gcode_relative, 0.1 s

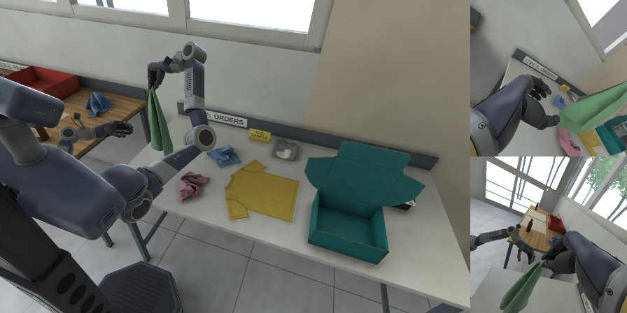R 522 -20 482, -18 38 -91, 20 92 34, 0, tips 14 40 126, 21 51 126, 3 50 126, -13 47 121, -28 49 110. L 499 163 230, 14 -98 -17, -99 -14 0, 50, tips 15 -14 125, 21 -79 125, 4 -79 125, -13 -80 122, -28 -81 109. Base. Camera -229 -618 923, 72 23 -66, 33 -94 4

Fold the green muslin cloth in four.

T2 G91 G1 X-1.5 Y-5.5 Z-0.6 A-0.3 B0.0 C-0.2 S38.8
T2 M100 (thumb) 0.0 -1.3 0.4
T2 M100 (index) 0.0 2.0 0.0
T2 M100 (middle) 0.0 2.0 0.0
T2 M100 (ring) 0.0 2.1 0.0
T2 M100 (little) 0.0 1.5 0.0
